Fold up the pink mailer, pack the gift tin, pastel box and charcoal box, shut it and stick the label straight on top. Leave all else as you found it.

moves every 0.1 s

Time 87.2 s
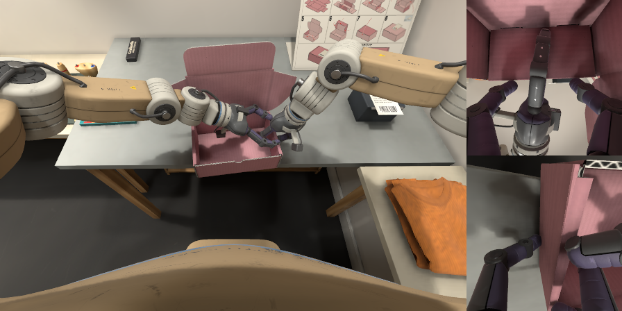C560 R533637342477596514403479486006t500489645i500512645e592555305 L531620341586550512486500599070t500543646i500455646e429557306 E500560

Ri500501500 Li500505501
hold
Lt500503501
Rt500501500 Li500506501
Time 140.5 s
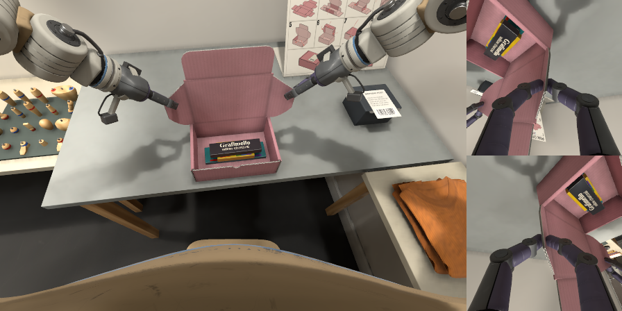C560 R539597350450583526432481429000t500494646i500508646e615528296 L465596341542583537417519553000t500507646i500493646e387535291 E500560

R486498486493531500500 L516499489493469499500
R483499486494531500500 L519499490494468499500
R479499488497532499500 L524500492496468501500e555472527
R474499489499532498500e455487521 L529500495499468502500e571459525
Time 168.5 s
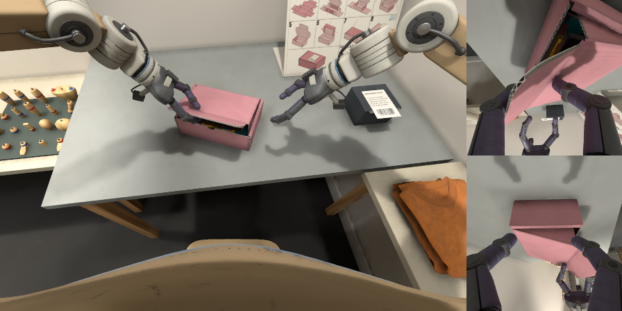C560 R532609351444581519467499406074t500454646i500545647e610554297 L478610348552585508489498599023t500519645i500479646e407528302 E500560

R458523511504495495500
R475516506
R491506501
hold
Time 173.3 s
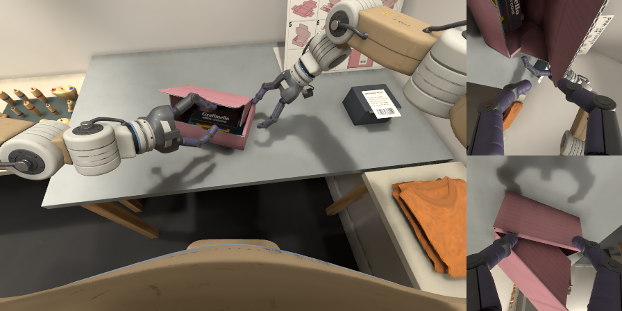C560 R522620357443582497511504401074t500455646i500546647e578548308 L491594329572537558498417555034t500526646i500475647e386550288 E500560

R501492493t500511500i500488500 L480494489499500499500t500496499i500506499
R502485492i500488500 L465489481496500499500t500497500i500504500
R501486485500504499500t500512500i500488500 L468485481493500499500t500495499i500507498
R504491480504510499500t500512500i500488500 L479484486491500499500t500501500i500500501
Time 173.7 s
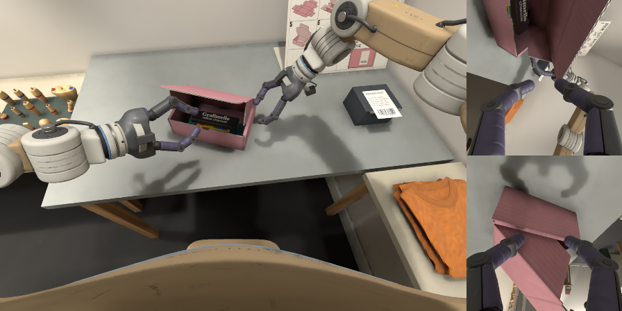C560 R523617355443582495511502401054t500465646i500535647e584548307 L482592323573539557497419559026t500522646i500479646e376545277 E500560

R508493481508513499500t500512500i500488500e549528483 L489485491490500499500t500501500i500499500
R508494479510514498500t500504499i500495499e541527480 L491487494491500499500t500501501
R504495472512517497500t500503500i500497500 L494492496
R498496465515519496500t500504499i500495499 L498497498498500500500
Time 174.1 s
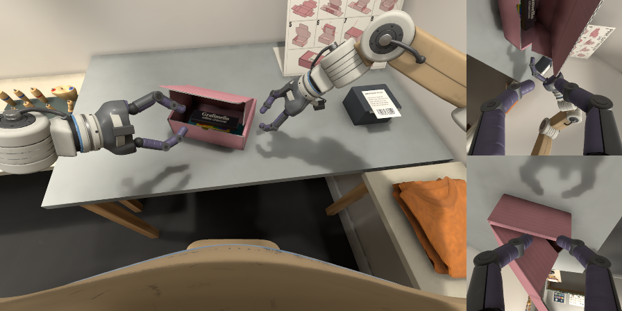C560 R525615346448583520489516402032t500476646i500524646e603559299 L476586320573544552496427568025t500522646i500479646e371538273 E500560

R487499458518516495500t500501500i500499500
R475503455519510494500t500503499i500496499
R464505458519505493500t500499500i500500501e455506516
R457506468517502493500t500503499i500496499e436492524
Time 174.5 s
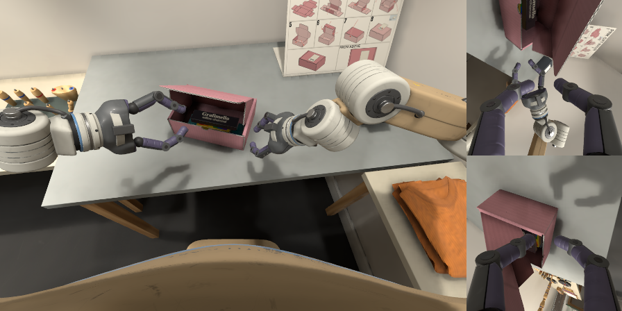C560 R516616329461578549475543413025t500479645i500521646e597565299 L476586321573545551496427569025t500521646i500479646e372537273 E500560

R453506493511501496500t500499501i500500501e439490519
R456507516505500498500e457496508 L500499499
R467507534502500499500e477497503
R481503539
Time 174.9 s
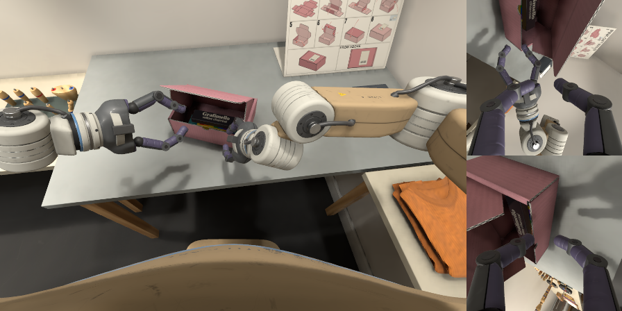C560 R499620333465574557477553418026t500478646i500521647e579562304 L476586321573544552496427569025t500521646i500479646e372537273 E500560

R492500525
hold
hold
R502498500
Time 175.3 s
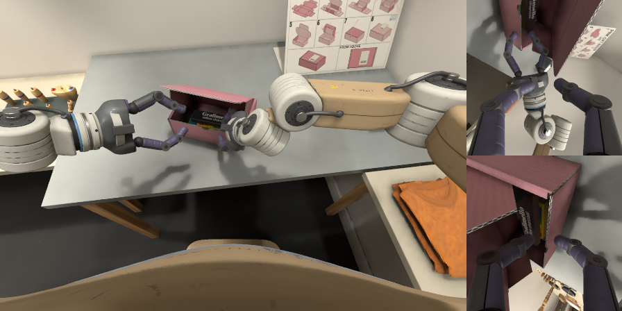C560 R497620340464574558477553418026t500478646i500521647e578561304 L476586320573544552496427569025t500521646i500479646e372537273 E500560

hold
hold
hold
hold
L502499499
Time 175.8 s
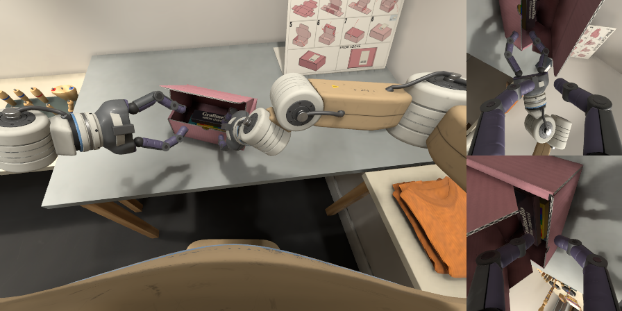C560 R497620340464573558477553418026t500478646i500521647e578561304 L476586320573544552496427569025t500521646i500479646e372537273 E500560

hold
L502498499
hold
hold
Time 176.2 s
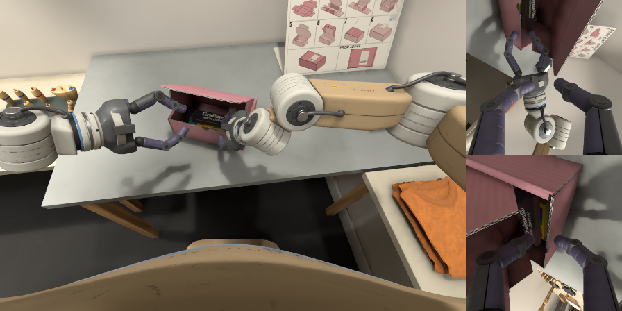C560 R497620340464573558477553418026t500478646i500521647e578561304 L477586321573544552496427569025t500521646i500479646e372537274 E500560

R501506499t500503500i500497500
R501513499t500506500i500494500
R502517498t500506500i500494500
R502515498t500506500i500494500
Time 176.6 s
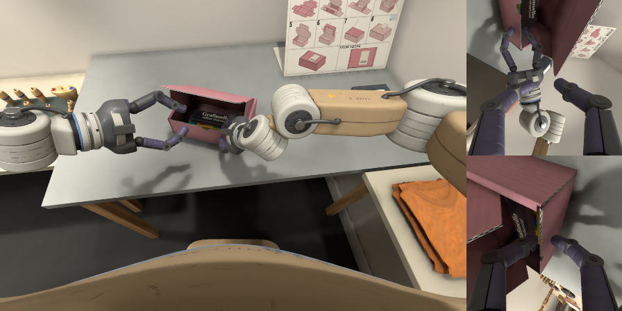C560 R497626340464574557477553418015t500484646i500516647e579563304 L477586321573544552496427569025t500521646i500479646e372537274 E500560

R502509499t500506500i500494500
Rt500506500i500494500
R501499499t500506500i500494500
Rt500506499i500494499
Rt500504498i500494497
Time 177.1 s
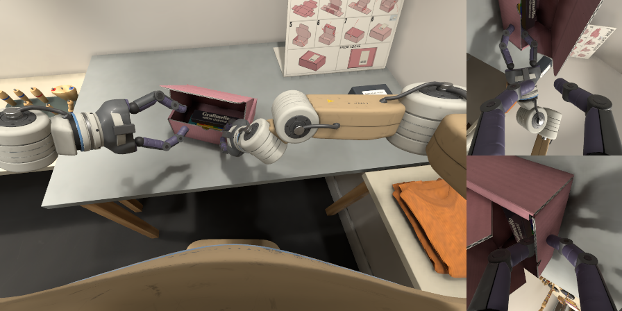C560 R497627340464573558477553418003t500490647i500510648e579564303 L477586321573544552496427569025t500521646i500479646e372537274 E500560

R502499498t500509495i500486493
R509499495500496500500t500515492i500478488
R516498492500493500500t500517491i500476487
R521498491500491500500t500516492
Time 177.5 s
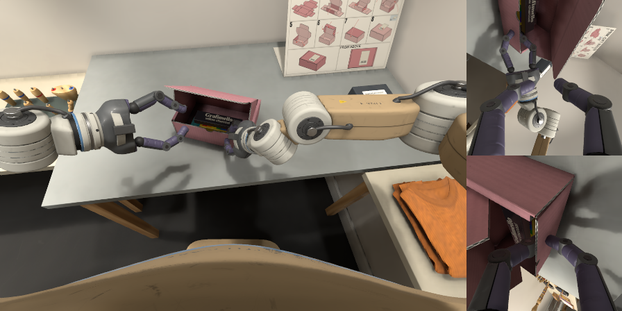C560 R501628338460574555482552417001t500492646i500509646e584564303 L477586320573544552496427569025t500521646i500479646e372537274 E500560

R521498491501491500500
R520498491501491500500
R520498491501491500500 L502499499
R520498492500491500500 L511498499e510496514
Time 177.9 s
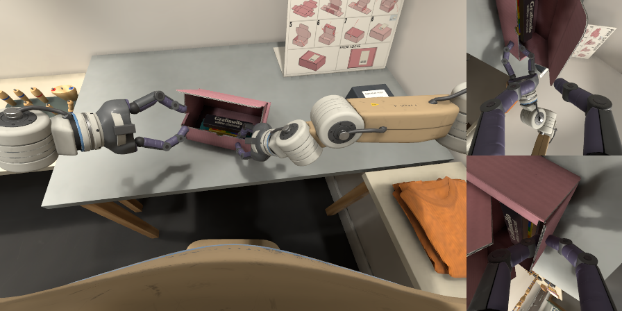C560 R509628334454574549493553415000t500492646i500509646e596561301 L477586321573544552496427569025t500521646i500479646e372537274 E500560

R520498492500490500500 L520497500
R519498493501491500500 L525496501
R519498492501491500500 L526496501
R518498492501491500500 L525496500
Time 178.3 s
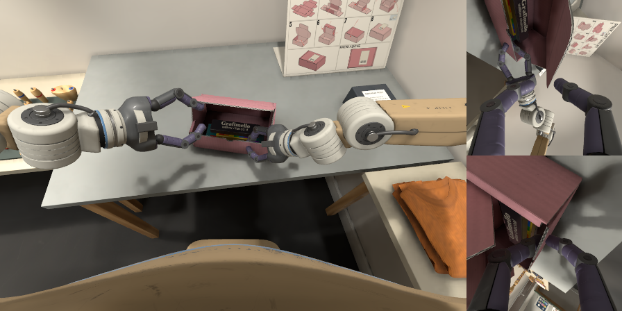C560 R516628331448574543505553415000t500492646i500509646e607559297 L487585321573544552496427569025t500521646i500479646e380536284 E500560

R517498493501491500500 L523496500
R511498496 L515497500
R505498498500498500500 L506498499
hold
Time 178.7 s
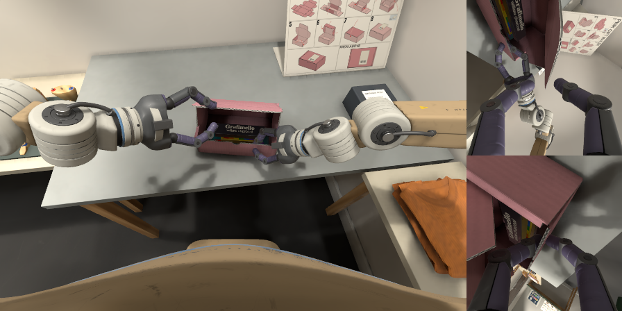C560 R520627330445574539510552415000t500492646i500509646e612558294 L492585322573545552496427569025t500521646i500479646e385535290 E500560

hold
hold
hold
hold
L499499500
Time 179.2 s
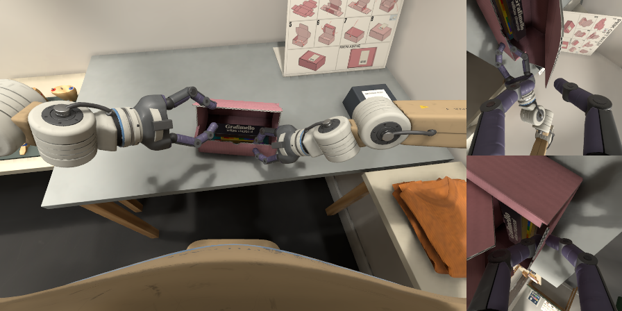C560 R520627330445574539510552415000t500492646i500509646e612558294 L492585322573544551496427569025t500521646i500479646e386535290 E500560

hold
hold
hold
Rt500516492i500475487 L504501516500512500500t500494499i500504500
L509504532499522500500e505492504
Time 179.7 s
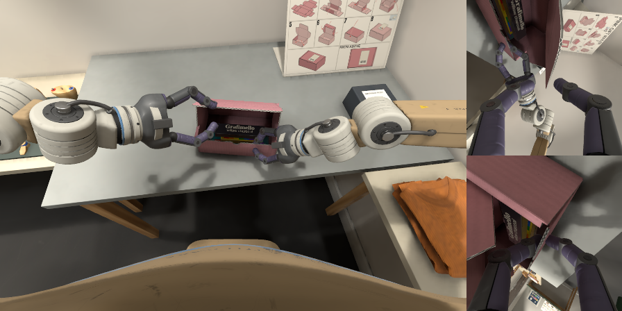C560 R520627330445574539510552415000t500492646i500509646e612558295 L493585324576544547500427569023t500520646i500480646e385535290 E500560

R500499499e499498501 L519510532499518500500t500494500e520497516
Re499498501 L530515521t500495500i500504500
L524511508t500496500i500504500
L510504501t500495500i500504500
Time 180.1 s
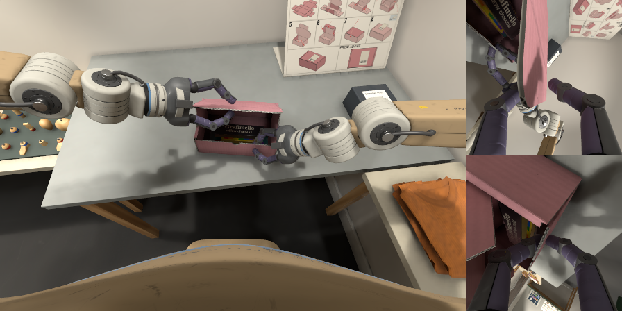C560 R520628330445574539510552415000t500492646i500509647e612557294 L502590333583545534511428569011t500513646i500485646e394535296 E500560

Lt500495500i500504500
Lt500495500i500504500
Lt500495500i500504500
Li500504500
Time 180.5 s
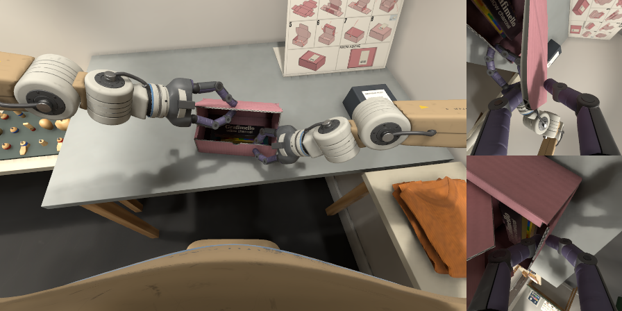C560 R520628330445574539510552415000t500492646i500509647e612557295 L502590334583545534511428569001t500507646i500489646e394536296 E500560

Lt500499500i500501500
L500497500501501500500t500494497i500509496
L501489509506501500500t500488493i500518491
L502481518512502500500t500484491i500524487
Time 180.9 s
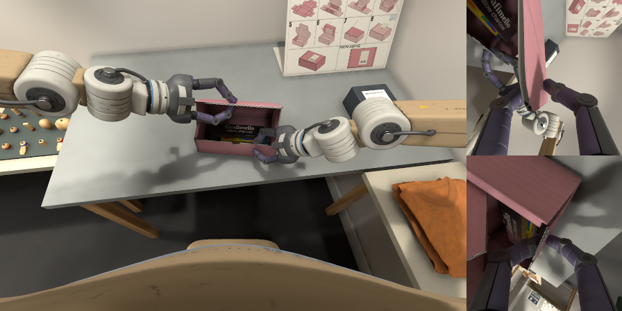C560 R520628330445574539510552415000t500492646i500509647e612557295 L502588336583543536511424565000t500505645i500490646e394535296 E500560

L502481520518502500500
L502486520523502500500t500485492
L502491523524500499500
L503493529522500498500
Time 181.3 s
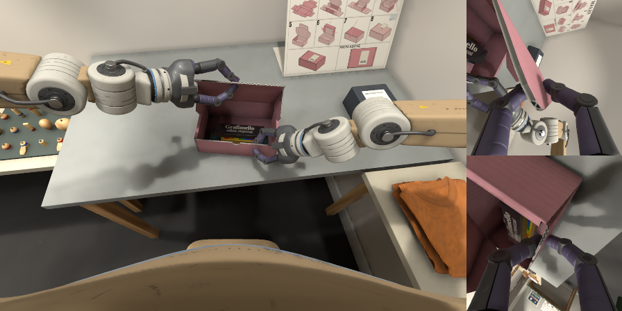C560 R520628330445574539510552415000t500492646i500509647e612557295 L503582346584530545512409538000t500505645i500491645e395538297 E500560

L503498533518500498500e513514507
L503504535512500500500
L504509535
L503512533500500502500
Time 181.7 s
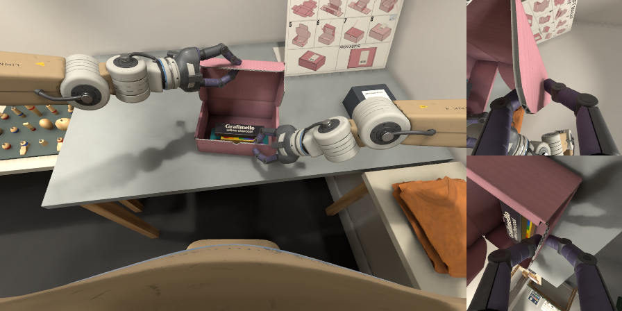C560 R520628330445574539510552415000t500492646i500508647e612557295 L505583361585523548512404525000t500506646i500492645e401542300 E500560

L503514532497500502500
L503516532496500503500
L503518530495500503500
L503518526495500502500
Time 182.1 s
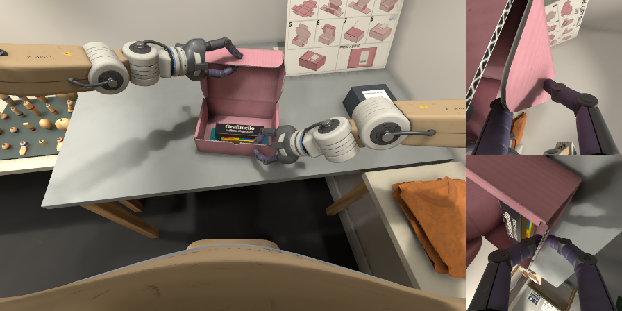C560 R520628330445574539510552415000t500492646i500508647e612557295 L506589374584527546515405529000t500505645i500491646e410545304 E500560

L502514515
L501506502
L499496485
L497487472500499500500
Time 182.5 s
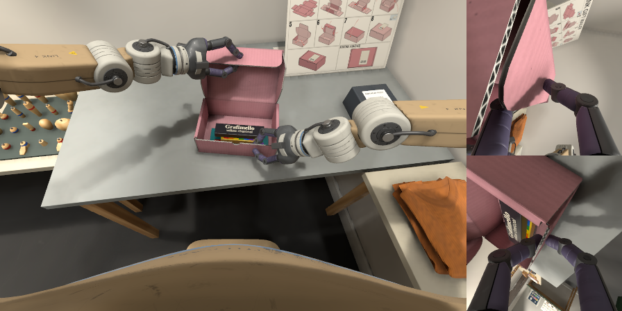C560 R520628330445574539510552415000t500492646i500509647e612557294 L506589374584528546515406530000t500505645i500491646e412546304 E500560

L496487464504499499500
L496489460507500498500e477498491
L496492459507500498500e480501491
R500498498 L496493462506499498500e482503491
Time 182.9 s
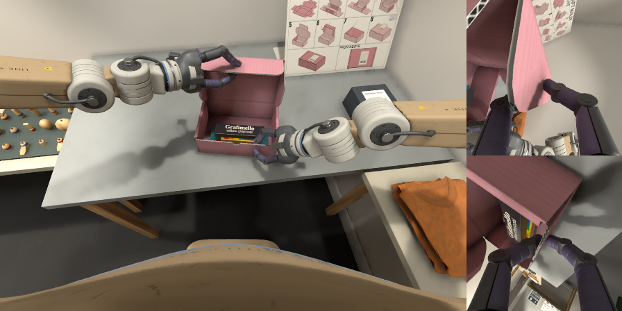C560 R520628330445574539510552415000t500492646i500508647e612557294 L505585359584521550512403521000t500505645i500491646e402544300 E500560

R500498495 L496497469503498498500e487504493
R501498491 L496498477501496499500
R502498489 L497499483500495500500
R502498488 L497499484500494500500
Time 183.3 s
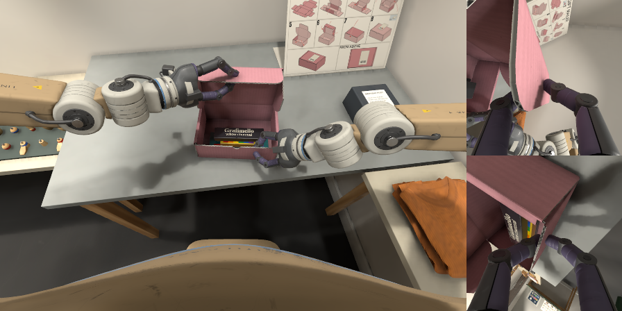C560 R520628327445574539510552415000t500492646i500508647e613558294 L503584350581520556510402520000t500505645i500491646e398545298 E500560

R502499488 L497499484500494499500
R501499488 L497499484500494499500
R502499488 L497499485500494500500
R501498489 L497498486500495500500
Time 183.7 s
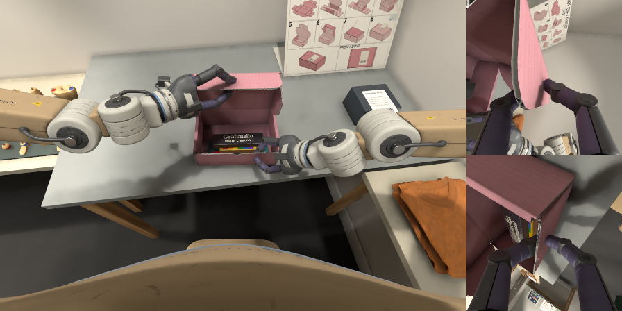C560 R521628322445574539510552415000t500492646i500508647e614559293 L502584345576519562508402520000t500505645i500491646e396548296 E500560

R501498493 L498499490500497500500
R500498497
hold
hold
L499498498t500492496i500512495
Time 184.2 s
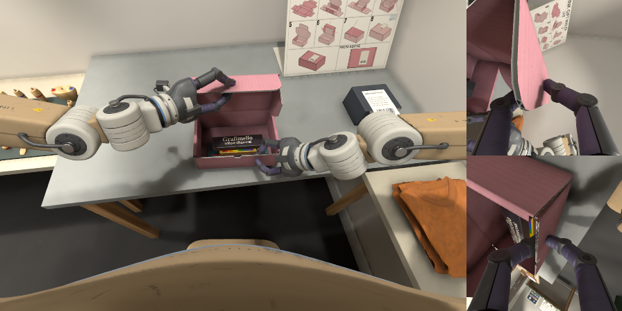C560 R521628321445574539510552415000t500492646i500508647e615559292 L502584343575519564508402521000t500505645i500491646e396550296 E500560

L499497498t500499500i500501500
Lt500502500i500498500
L500497499t500504500i500496500
L498496497499500500500t500512499i500490499
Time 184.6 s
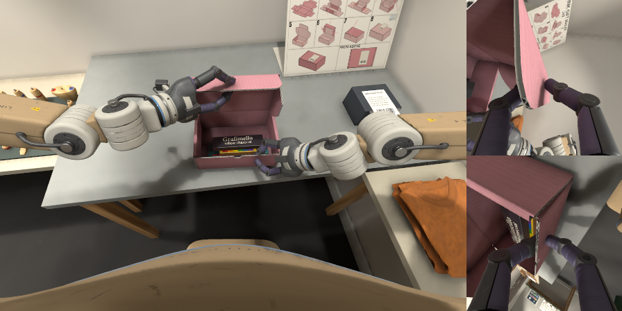C560 R521628321445574539510552415000t500492646i500508647e615559292 L501583343575519564508402521004t500509646i500488646e396550296 E500560

L496495495497500500500t500523499i500481500
L495495494497501499500t500518500i500486500
L494495494497501499500
R500498499 L490495490t500502501
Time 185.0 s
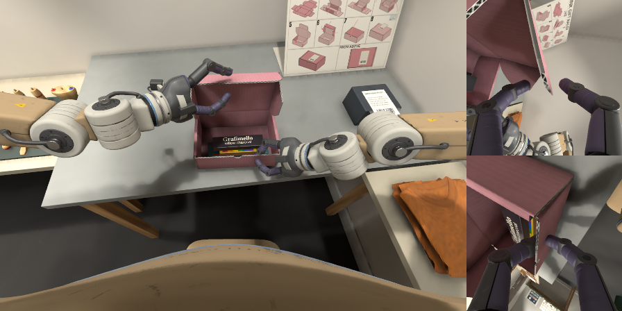C560 R521628321445574539510552415000t500492646i500508647e615559292 L499582341575521562507403525039t500529646i500473646e393547295 E500560

L484493486498500500500
L481492483
L482492484
L489495490
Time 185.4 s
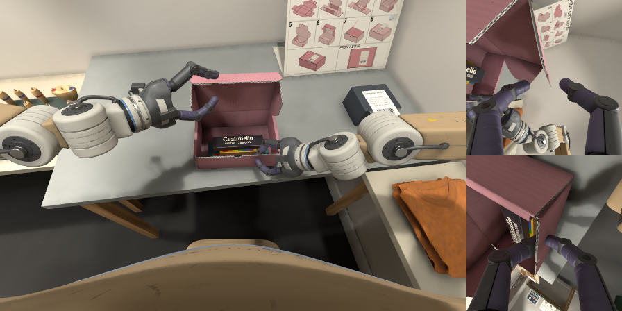C560 R521628321445574539510552415000t500492646i500508647e615559292 L492579335575522562507404526039t500529646i500473646e386545289 E500560

hold
hold
L501499499
L502498499498501498500e503496503
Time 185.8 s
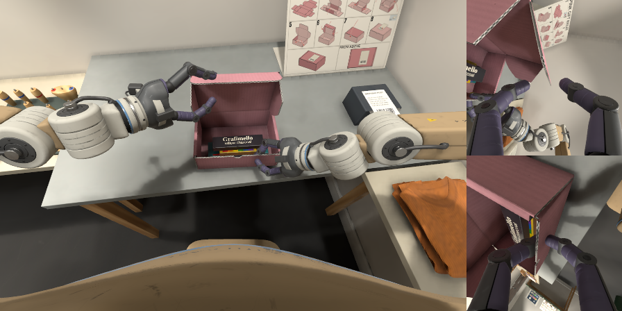C560 R521628321445574539510552415000t500492646i500508647e615559292 L491579335575522562507404527039t500529646i500473646e385545288 E500560

L510493502490504490500e505490506
L519487507482507482500
L524484509476509477500
L523484509474508477500
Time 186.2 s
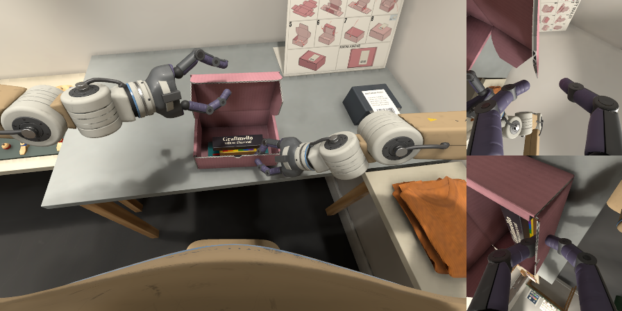C560 R521628321445574539510552415000t500492646i500508647e615559292 L500574338586516548486415551039t500529646i500473646e388542291 E500560

L516485512471505482500
L508486515468503488500
L503489517466502494500e510476508
L501493517464502499500e511473509
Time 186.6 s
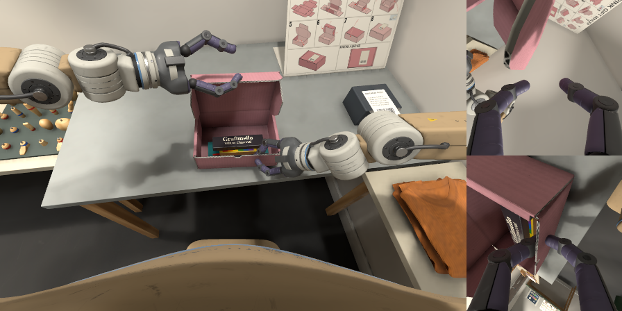C560 R521628321445574539510552415000t500492646i500508647e615559292 L503570344591522536479450584039t500529646i500473646e391537294 E500560

L500500517464503504500
L500507516465505507500
L501511515465506508500
L502512515465506508500
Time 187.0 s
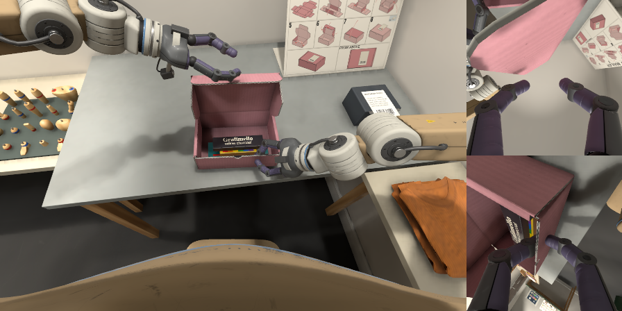C560 R521628321445574539510552415000t500492646i500508647e615559292 L503575351590543512488497599039t500529646i500473646e400531299 E500560

L502512515466507508500
L501512513468507508500
L501510504480504505500
L501509495
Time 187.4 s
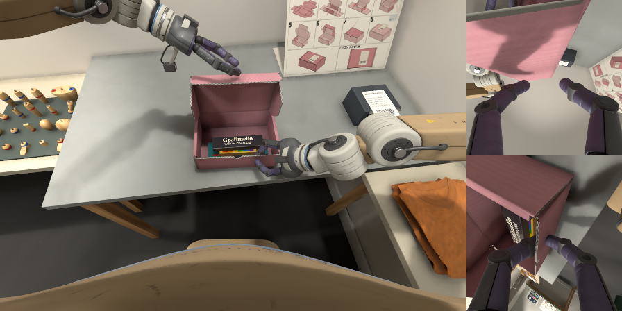C560 R521628321445574539510552415000t500492646i500508647e614559292 L504581354586550488494532594039t500529646i500473646e418531306 E500560

L499510492
L498511494500500500500
L499512496i500499501
L500513498
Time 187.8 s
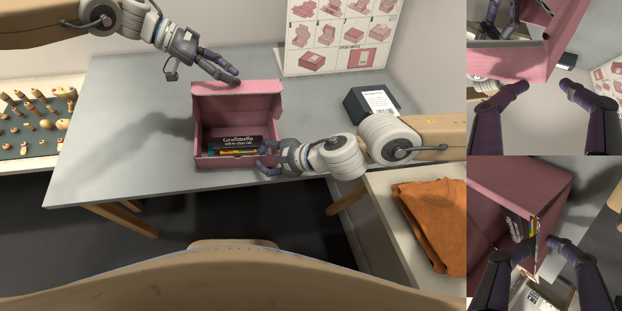C560 R521628321445574539510552415000t500492646i500508647e615559292 L504586353586550488494533594040t500529646i500471647e417534306 E500560

L499512499
L499513499i500501500
L499513500
L499512501i500504499
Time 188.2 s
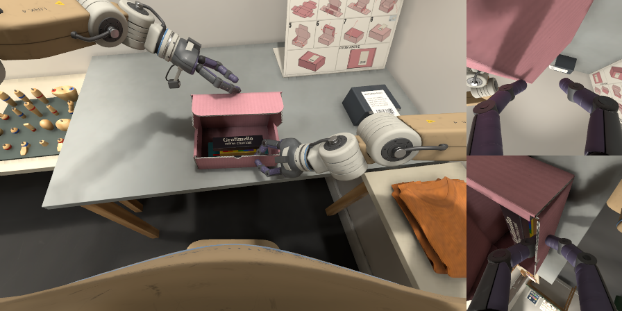C560 R521628321445574539510552415000t500492646i500508647e615559292 L504591353586550488494533594046t500529646i500466648e419537306 E500560

L500507500i500505499
L500504500i500510499
Li500514498
Li500517498
Li500519497
Li500520497
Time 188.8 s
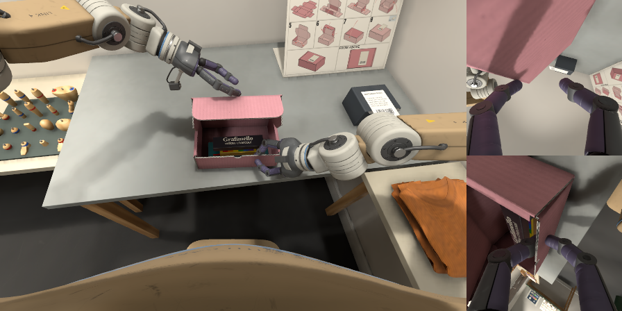C560 R521628322445574539510552415000t500492646i500508647e615559292 L504592353586550487495533594050t500529646i500462648e420539307 E500560

Li500522496
Li500523496
Li500524495
Li500525495
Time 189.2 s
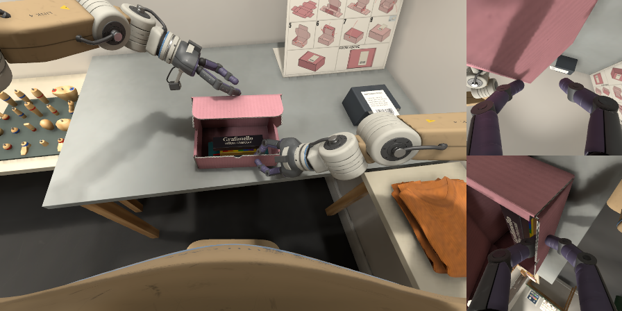C560 R521628322445574539510552415000t500492646i500508647e615559292 L504592353586549487495534594047t500529646i500465647e420539307 E500560

L499502501502499501500i500525494
L499503501i500526494
Li500526493
Li500526493
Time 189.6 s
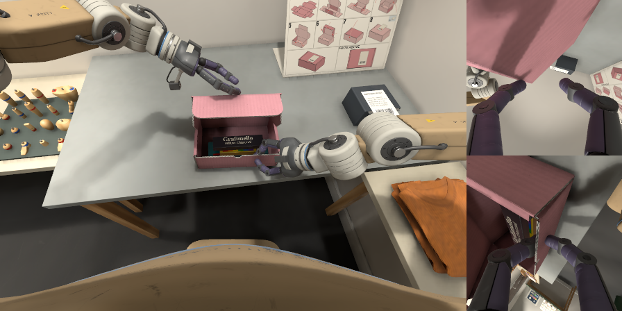C560 R521628322445574539510552415000t500491646i500508647e614559293 L504592353586549487495533594044t500529646i500468647e420539307 E500560

Li500526493
Li500526493
Li500526492
L499502497503499501500i500526492
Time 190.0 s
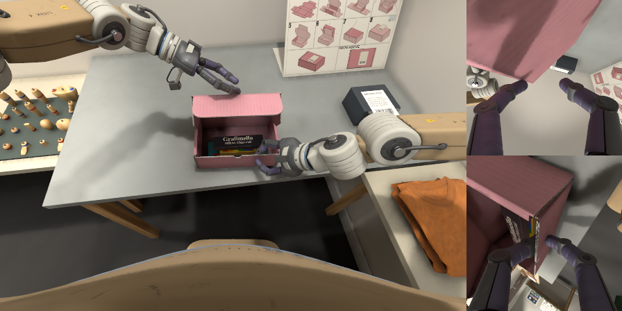C560 R521628322445574539510552415000t500491646i500508647e614559293 L504592353586549487495533594042t500529646i500470647e420539307 E500560

L500500487505499501500i500527492
L500499479507500502500
L500500474509500502500
L500501473509500501500i500514495
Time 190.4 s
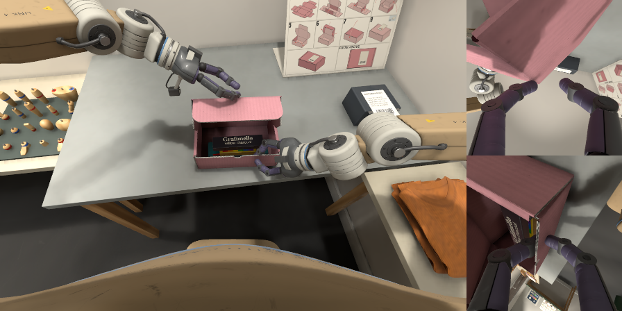C560 R521628322445574539510552415000t500491646i500508647e614559292 L505591346585551491495526596026t500529646i500485643e411536305 E500560

L499501472508501500500i500508497e481494493
L499500476508501500500i500501500
L500501485509501501500i500493502
L500502493511500501500i500489504
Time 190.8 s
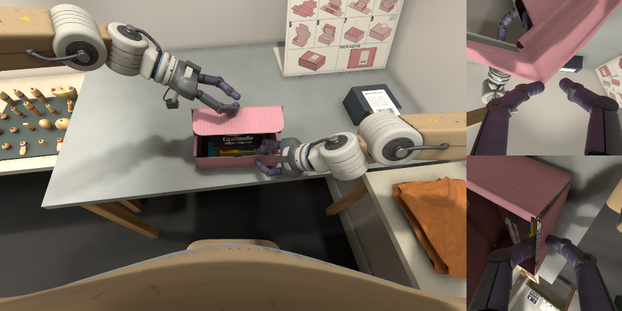C560 R521628321445574539510552415000t500492646i500508647e615559292 L505592337585553497495514599020t500529646i500492641e405534302 E500560

L500503497511500500500i500486504
L500503497511500500500i500485504
L500503498511500501500i500487503
L500503498511500501500i500489503
